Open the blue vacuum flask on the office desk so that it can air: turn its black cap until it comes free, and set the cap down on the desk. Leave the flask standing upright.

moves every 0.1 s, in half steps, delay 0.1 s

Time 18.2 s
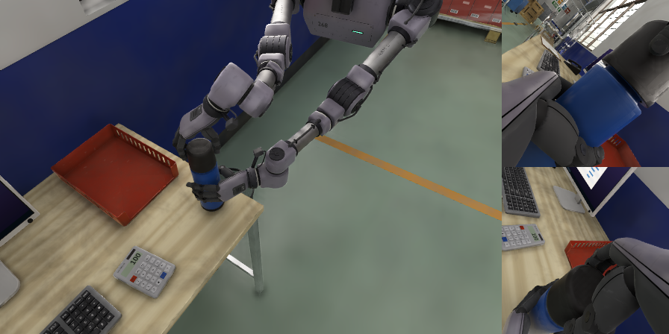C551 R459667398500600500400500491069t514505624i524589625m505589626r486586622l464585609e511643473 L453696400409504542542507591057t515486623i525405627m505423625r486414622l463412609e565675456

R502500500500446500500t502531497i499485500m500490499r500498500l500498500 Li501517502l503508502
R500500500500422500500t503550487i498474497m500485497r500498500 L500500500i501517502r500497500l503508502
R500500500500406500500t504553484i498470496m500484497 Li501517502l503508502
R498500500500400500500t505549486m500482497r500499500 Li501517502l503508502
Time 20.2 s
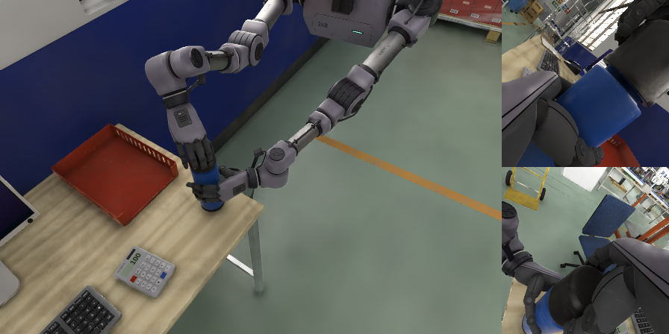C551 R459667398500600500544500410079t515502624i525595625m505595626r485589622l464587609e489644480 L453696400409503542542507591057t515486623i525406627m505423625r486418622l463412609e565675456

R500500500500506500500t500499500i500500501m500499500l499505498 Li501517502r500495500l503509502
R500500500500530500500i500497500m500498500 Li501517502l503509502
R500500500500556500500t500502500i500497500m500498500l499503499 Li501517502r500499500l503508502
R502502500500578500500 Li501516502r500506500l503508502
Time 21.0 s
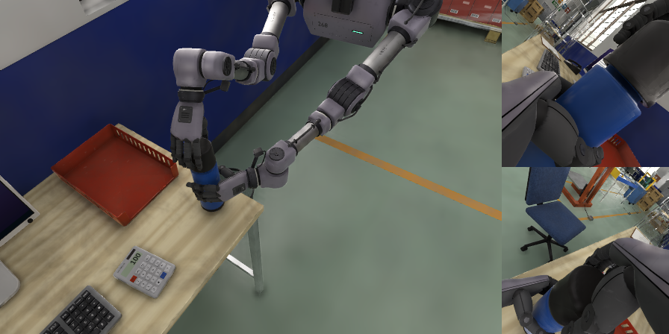C551 R459667398501600500465500406080t515499624i525594626m505595626r485594622l462593607e504660479 L453696400409504542542507591057t515486623i525405627m505423625r486417622l463412609e565675456

R500500498502600502500t500503500i500498500m500498500r500498500l502492502 Li501516502r500497500l503509502
R500498498502602502500t500505500i500495500m500495500r500495500 Li501516502r500506500l503508502
R500498498500596502500t500505500i499492500m500492500 Li501516502r501508499l503508502
R500500498500584502500t500505500i500496500m500495500r500495500 Li501516502r500504500l503508502
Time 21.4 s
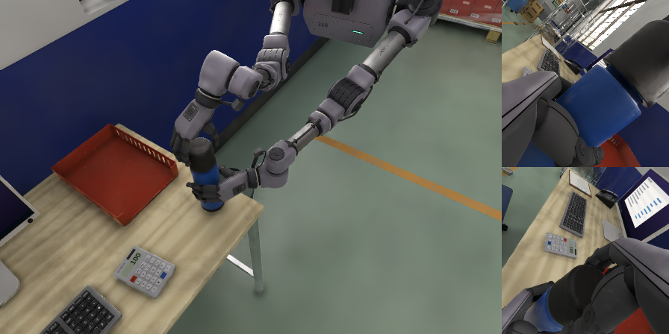C551 R459667398501600500412501453074t515502624i525591626m505592626r485591622l464586609e511653475 L453696400409504542542507591057t515486623i525405627m505423625r486417622l463412609e565675456

R500500500502568502500t500505500i500501500m500495500r500495500l500499500 Li501517502r500495500l503509502
R500500502502538500500t500501500i500499500m500500499r500495500l500498500 Li501516502l503509502
R500500502500506500500t501523499i499487500m500494499r500496500 Li501516502l503509502
R500500500500472500500t503543491i498476498m500488498 Li501516502r500503500l503509502
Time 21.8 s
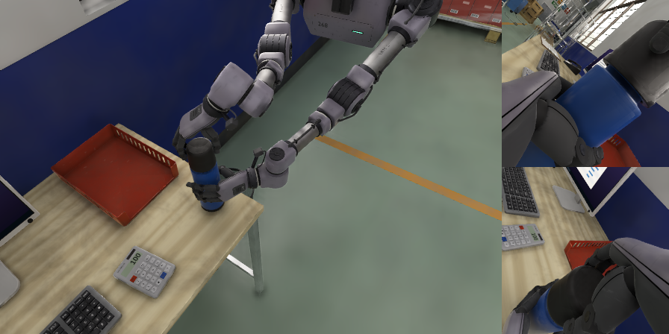C551 R459667398500600500400500491069t515505624i524590625m505589625r486585622l464584609e511643473 L453696400409504542542507591057t515486623i525405627m505423625r486414622l463412609e565675456

R500500500500444500500t504555483i498469496m500483498 Lt504451484i501517502m499513496r501508500l503509502
R500500500500420500500t504552485i498470496m500484498 Li501517502m499513496r500506500
R500500500500406500500t505548486m500482497r500497500l500498500 Li501517502m499513496r500497500
R498500500500400500500t506540490i498474497m500485498 Li501517502m499513496r499494500
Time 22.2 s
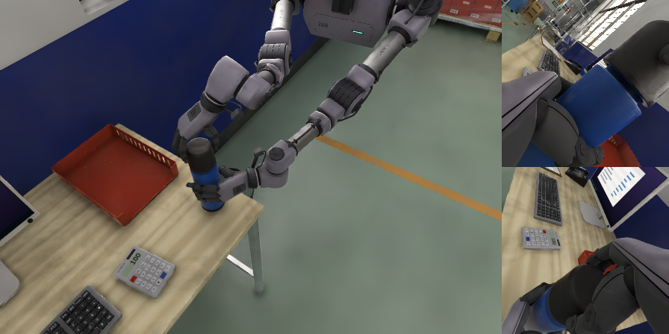C551 R459667398500600500414500449065t513510625i524589625m505590625r486584622l464584609e510656476 L453696400409504542542507591057t515486623i525406627m505423625r486419622l463413609e565675456

R498502500500398500500t506531494i498479498m500488499 Li501517502m499513496r500496500l502508502
R498502500500398500500t505523497i499484499m500490499 Lt503451484i501516502m499513496r500501500l502508502
R500502500500398498500t503514499i499488500m500493500 Li501516502m499513496r501507499l502508502
R502502500500396498500t502510500i499491500m500494500 Li501516502m499513496l503508502
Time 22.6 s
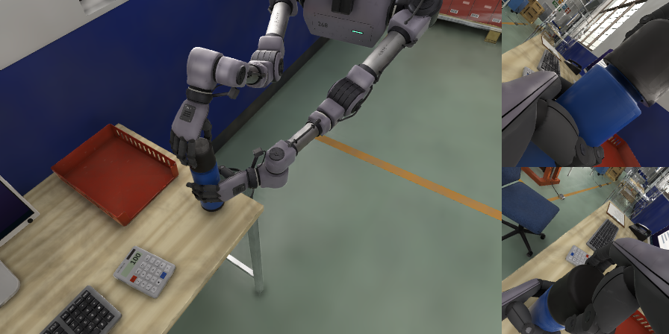C551 R459666398499600501470500405066t515509624i524589625m505589625r486581622l465582609e500658479 L453696400409504541542507591057t515486623i525406627m505423625r486415622l463412609e565675456

R502502500498402498500t501508500i499492500m500495500 Li501516502m499513496r500497500l503509502
R502502500498416498500t501510500i499491500m500494500 Li501517502m499513496l503509502
R502502502500432498500t501510500i499493500m500496500 Li501516502m499513496l503509502
R502502502500462498500t500503500i500498500m500499500 Li501516502m499513496r500501500
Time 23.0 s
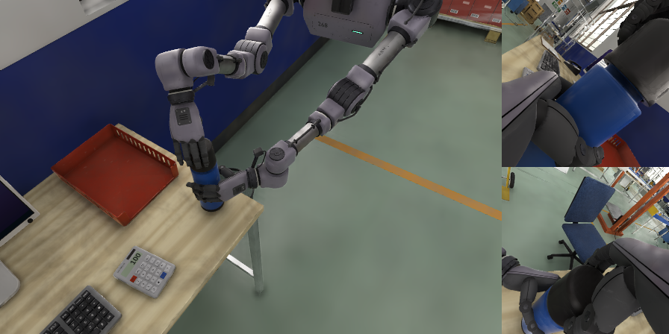C551 R459666398499600500534500406067t515506624i524589625m505588625r486581622l465582609e490646480 L453696400409503541541507591057t515486623i525406627m505423625r486414622l463412609e565675456

Rt500501500i500501500m500501500 Li501516502m499513496r500506500
Rt500499500i500501500m500501500r500501500l500501500 Li501516502m499513496
R502500500i500501500m500501500r500502500l500502500 Li501517502m499513496r500498500
Rt500499500i500501500m500501500 Li501517502m499513496r500495500
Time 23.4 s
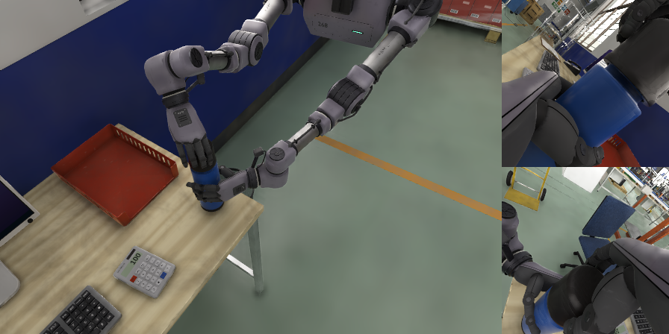C551 R459666398500600500544500410070t515505624i524590625m505590625r486582622l465582609e489644480 L454696400409503541542508591057t515486623i525405627m505423625r486418622l463412609e565675456

R500500500500508500500t500497500i500504500m500504500r500504500l499503500 Li501517502m499513496
R500500500500530500500t500492500i501506500m500507500r499508500l498507499 Li501517502m499513496r500501500
R502500500500556500500t500494500i500504500r499511500l498509498 Li501517502m499513496r501508500
R502500500502580500500t500497500i500501500m500502500 Li501517502m499513496
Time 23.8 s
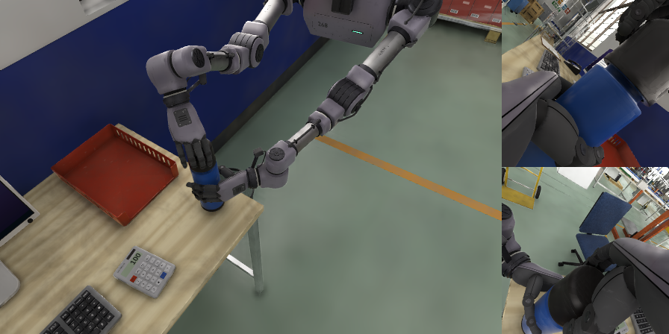C551 R459666398500600500531500405080t515500624i525595625m505595626r486588622l463588609e492651480 L453696400409503542542507591057t515486623i525406627m505423625r486415622l463413609e565675456

R502500500500592500500i500499500m500498500l499504499 Li501517502m499513496r500497500
R500500498500598500500m500498500 Li501517502m499513496
R500502500500602500500i500499500 Li501517502m499513496
R500500498500602502500 Li501517502m499513496r500501500
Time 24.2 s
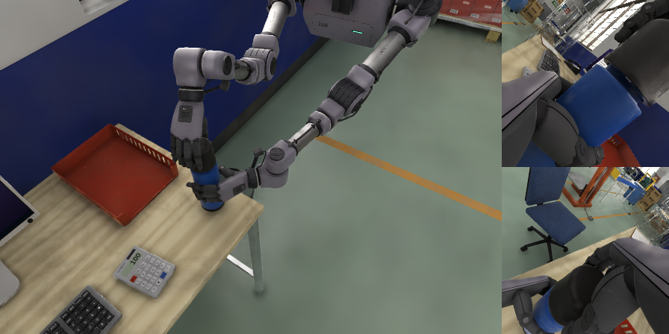C551 R459666398501600500466500406081t515499624i525595625m505595626r485594622l462594607e504660479 L453696400409504542542507591057t515486623i525406627m505423625r486414622l463413609e565675456

R500500498502602502500t500502500i500497500m500498500r500498500l500499500 Li501517502m499513496r500507500
R500498498502600502500t500505500i499494500m500495500r500495500l501496502 Li501517502m499513496
R500496498502596502500i499494500l501497501 Li501517502m499513496r500497500
R500498498500586502500t500505500i499494500m500495500r500495500l501497501 Li501517502
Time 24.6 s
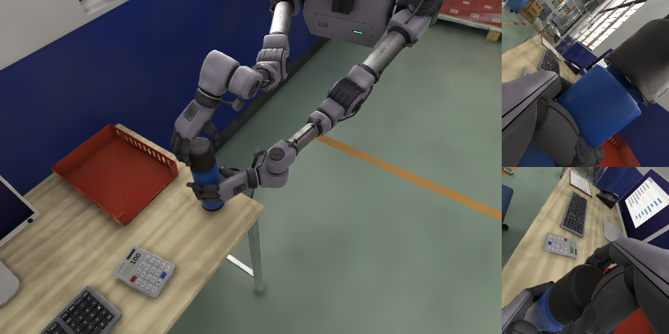C551 R459667398501600500412501453074t515502624i524591625m505592625r485591622l463592608e511652475 L453696400409504542542507591057t515486623i525406627m505423625r486419622l463413609e565675456

R498498500500568502500t500504500i500499500m500495500r500495500l501495501 Li501517502
R498500502500538500500t500504500m500500499r500495500l502492501 Li501516502r500502500
R500500500500506500500t500501500i500498500m500501500r500495500l501494501 Li501517502r501507499
R500500500500472500500t502523498i499486500m500495499 Li501517502m499512496
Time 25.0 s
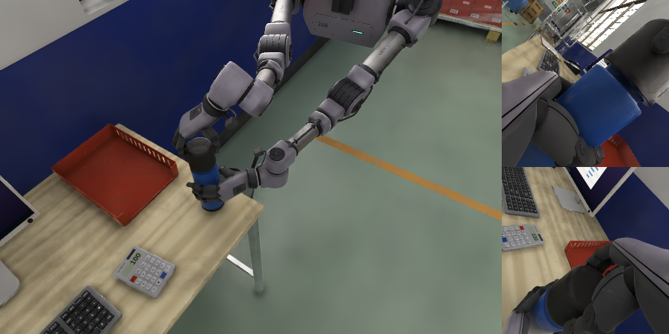C551 R459666398500600500400500491069t514505624i524590625m505589625r486585622l464584610e511644473 L453696400409503542542507591057t515486623i525405627m505423625r486415622l463413609e565675456

R500500500502444500500t504543492i498475498m500488499 Li501517502m499512496r500497500
R500500500500420500500t505555483i497468495m500484497 Li501517502r500495500
R500500500500406500500t505553484 Li501517502m499513497
R498500500500400500500t506553482i497464494m500481497r500497500l500498500 Li501517502m499513497r500500501
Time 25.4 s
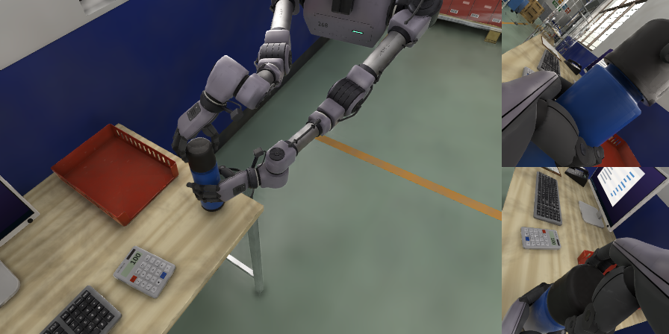C551 R459666398500600500414500449064t514510624i524589625m505589625r486583622l464583610e510656476 L454696400409504542542507591057t515486623i525405627m505423625r486415621l463413609e565675456

R498500500500398500500l501497500 Li501517502m499513496r500505500
R500502500500398500500 Li501517502m499513496r500507500
R500502500500396500500 Li501517502m499512496r500501500
R500502500500398498500 Li501517502m499512496r500496500
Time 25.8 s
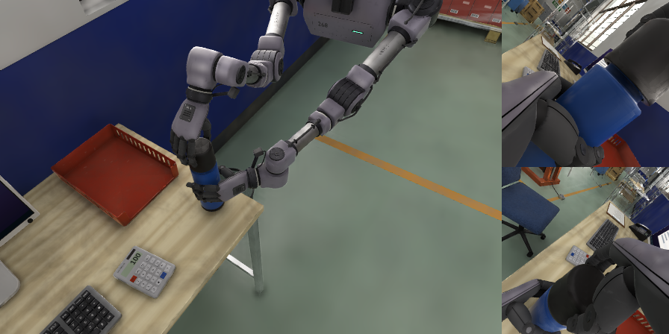C551 R459666398499600501470500405064t513510624i524589625m505589625r486581622l465580610e500658479 L453696400409503542542507591057t515486623i525406627m505423626r486418622l463413609e565675456

R500502500500400498500 Li501517502m499512496
R500502500498416498500 Li501517502m499512496
R502500500498434498500t509553482 Li501517502m499512496r500502500
R502492500500462498500 Li501517502m499512496r500505500
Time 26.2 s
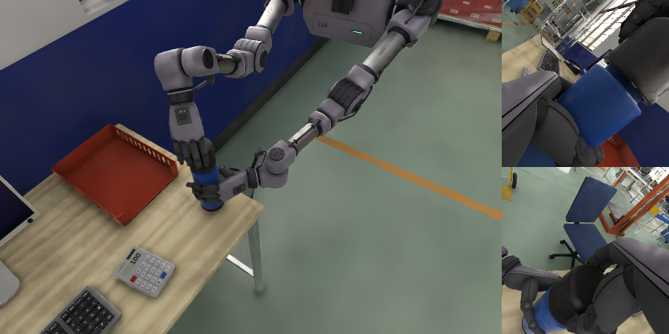C551 R458666398499600500535500406064t512510624i524589625m505589625r486581622l465580610e490645480 L453696400409503542542507591057t515486623i525406627m505423625r486414622l463413609e565675456

R502488500 Li501516502m499512496r500504500
R502490500 Li501517502m499512496r500497500
Li501517502m499512496
Li501517502m499512496
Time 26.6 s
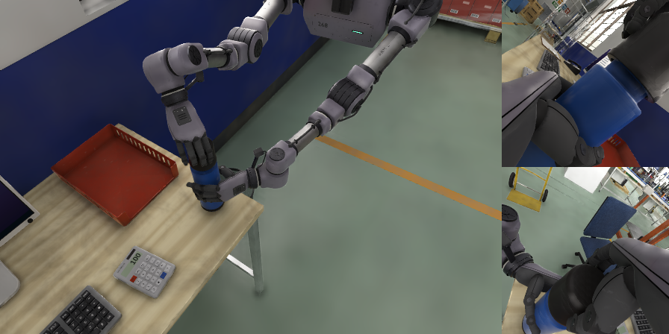C551 R459665398500600500545500411064t513510625i524589625m505589625r486580622l465580610e489641480 L454696400409503542542507591057t515486623i525406627m505423625r486416622l463413609e565675456

R500498498t509553482 Li501517502m499512496r500503500
Li501517502m499512496r500507500
Li501517502m499512496r500505500
R500498500 Li501517502m499512496r500497500
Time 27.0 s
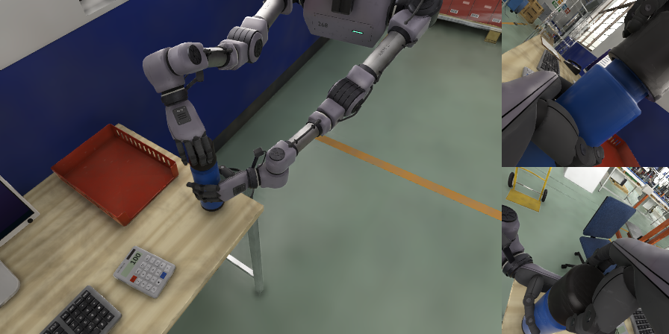C551 R459664398500600500545500411064t514510625i524589625m505589625r486580622l465580610e489641480 L454696400409503542542507591057t515486623i525406627m505423625r486418622l463413609e565675456

R500488500 Li501517502m499513496r500495500
R500474500 Li501517502m499512496
R500460500 Li501517502m499512496r500501500
R500452500 Li501517502m499512496r500507499
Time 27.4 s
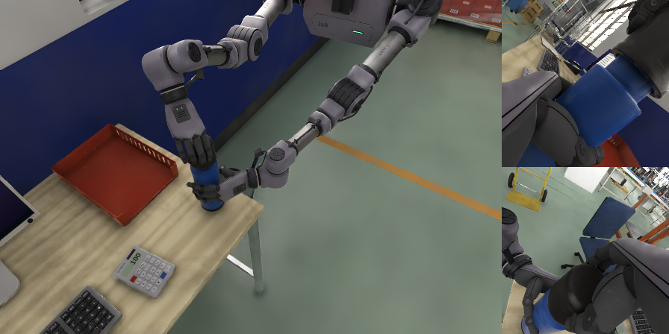C551 R459661398500600501545500411064t515510625i524589625m505589625r486580622l465580610e489637480 L454696400409503542542507591057t515486623i525406627m505423625r486414622l463413609e565675456

R500450500 Li501517502m499512496
R500452500 Li501517502m499512496r500497500
R500462500 Li501517502m499513496
R500470500 Li501517502m499512496
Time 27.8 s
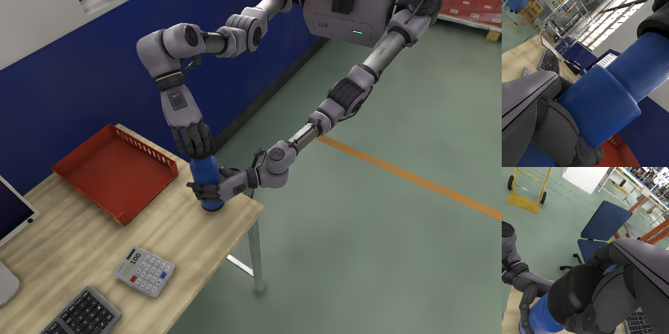C551 R459651398500600501545500411064t515510625i524589625m505588625r486580622l465580610e488628480 L453696400409503542542507591057t515486623i525406627m505423625r486416621l463413609e565675456

R500484500 Li501517502m499512496r500501500
Li501517502m499512496r500506500
Li501517502m499512496
Li501517502m499512496r500498500
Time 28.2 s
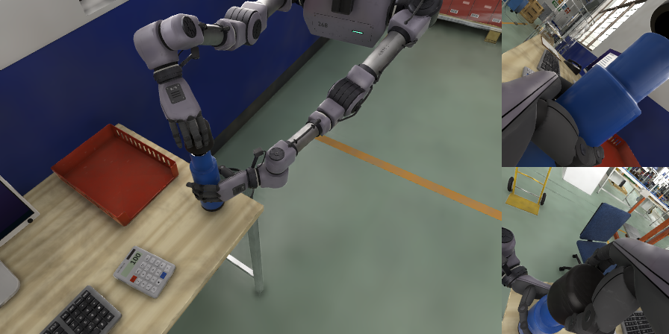C551 R459648398500600501545500411064t515510625i524589625m505588625r486580622l465580610e488626480 L453696400409504542542507591057t515486623i525406627m505423625r486418622l463413609e565675456

R496500502 Lt502464492i501512502m499509498r500497500l502506501
R479498511 Lt500489499i500503500m500503499r500499500l500502500
R461496524500504500500 Lt500501500i500500501m500499500l500499500
R440496537498512500500 Li500500501r500501500l500502501
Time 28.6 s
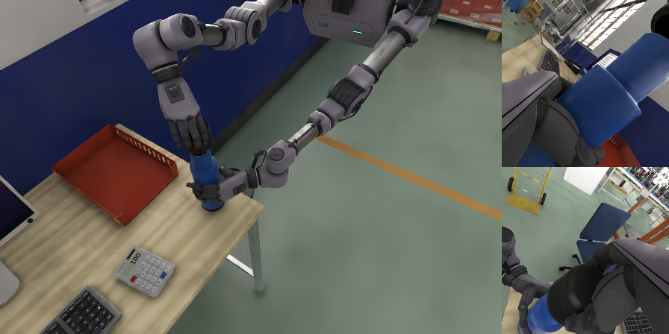C551 R456648400500600501545500411064t515510625i524589625m505588625r486580622l465580610e486626481 L454696400409504542542507591059t515487623i525405627m505422626r486416622l463412609e565675456

R432504543500520500500 Li500499500m500499500r500499500l500501501
R432514543500528500500 L500500500t500498500m500499500l500499500
R444522535500534500500 Lt500498500i500499500m500496500r500496500
R455536530500536500500 Lt500503501i500496499m500491500r499492500l499495498
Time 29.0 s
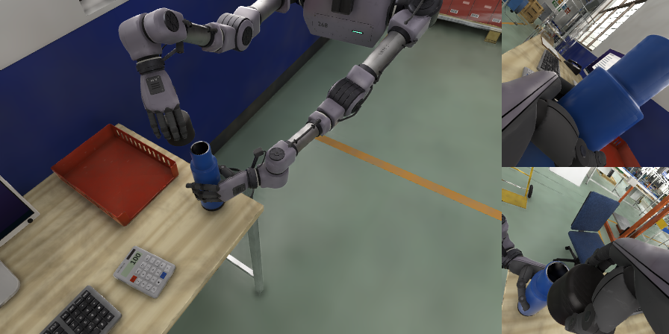C551 R443649408500600500530500404064t515510625i524589625m505588625r486580622l465580610e480638485 L453696400409504542542507591067t515493623i525402627m505421625r486416622l463411609e565675456

R463548524502536500500 Lt500510501i501494498m500485500r499489500l498491497
R473560517502536500500 L502500500t500515500i501493498m500483500r499489500l498489495
R481570511500536500500 Lt501516498i501494498m500485500r499489500l498491496
R488580507500534500500 L502502500i501493498m500487500r499489500
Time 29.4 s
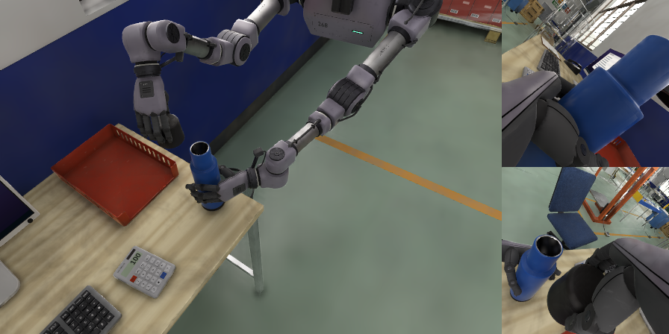C551 R435660412500600500503500400064t515510625i524589625m505588625r486580622l465580610e480653488 L454696400409504542542507591090t515505624i526397625m505404626r485403622l461403606e565675456

R494586504500530500500 L504500498t500505499i500498499
R498592500500528500500 L510500494i500501500
R502598498500524502500 L518498491
R506602498500518502500 L537498484
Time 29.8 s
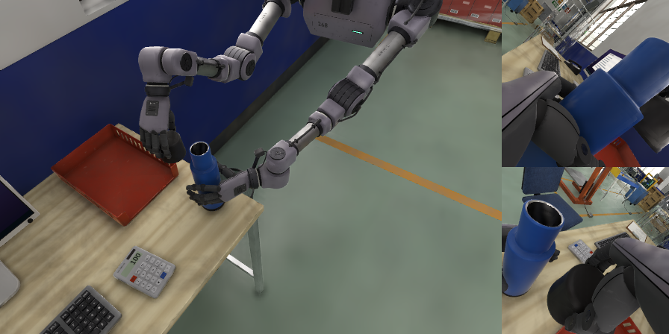C551 R434679413500600500481500402064t515510625i524589625m505588625r486580622l465580610e485668491 L455696399409504542542507591096t515513623i526397625m505394626r484394622l460398603e566678457

R506606498500510500500 L557496475
R506610496 L576492465
R506606496 L584486460
R504592496 L590480456
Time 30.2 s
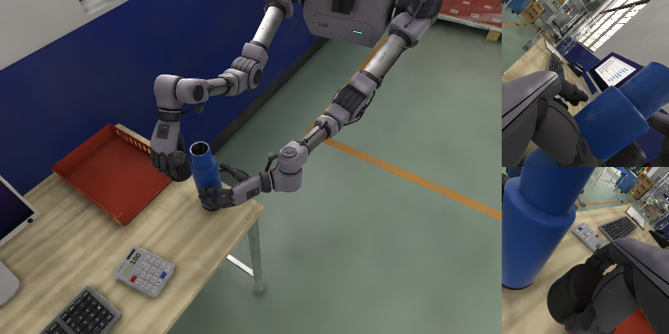C551 R435701413500600500475500403064t515510625i524589625m505588625r486580622l465580610e489679495 L468695394409504542542507591096t515513623i525399626m505394626r484394622l460398603e573688459

R502572498 L584478460
R500554498 L572478465
R500538500 L555480475t500496502i500499500m500502500r500502500l500501501
R500522500 L537486484t500494502i500498500m500500499r500504500l501503501
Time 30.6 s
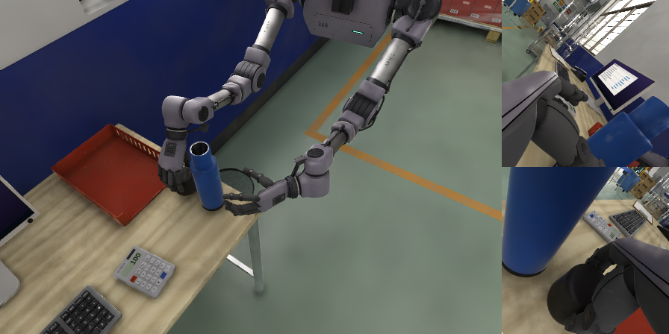C551 R436715412500600500475500403064t515510625i524589625m505588625r486580622l465580610e490682497 L484690386409504542542507591096t515513623i525399626m505394626r484394622l460398603e582693458

R500516500 L523490487t500496501i500499499m500503499
L510494494
hold
hold
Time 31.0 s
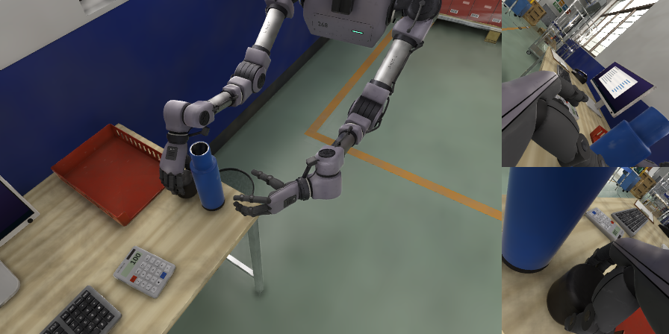C551 R436717412500600500475500403064t515510625i524589625m505588625r486580622l465580610e490682497 L488688384409504542542507591094t515508624i525401627m505397625r484398622l462404606e584694457

Rt507552483i497466494m500482497
Rt503526496i498483499m500491499
Rt500499500i500500501m500500501 L500500500
Ri500501500m500501500r500501500l500501500
hold
Rt500501500i500501500m500501500r500502500l500502500
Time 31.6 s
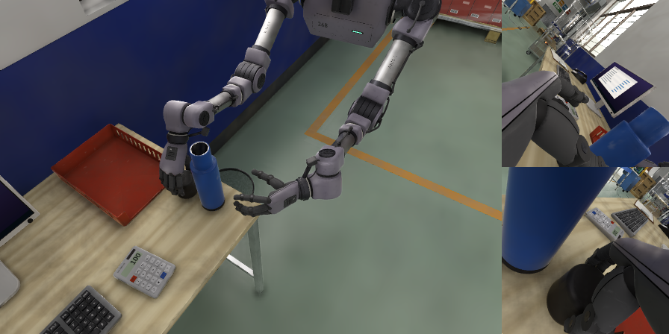C551 R436717412500600500475500403069t515507625i525591625m505590625r486581622l465580610e490683497 L488689384409504542542507591094t515508624i525402627m505397625r484398622l462404606e584694457

Rt501500500i500501500m500501500r500503500l500502500
Rt500496499i500505500m500505500r499506500l499506500
Rt500492499i501507500m500509500r499509500l499506500
Rt500489499i501509500m500511500r499511500l498508498
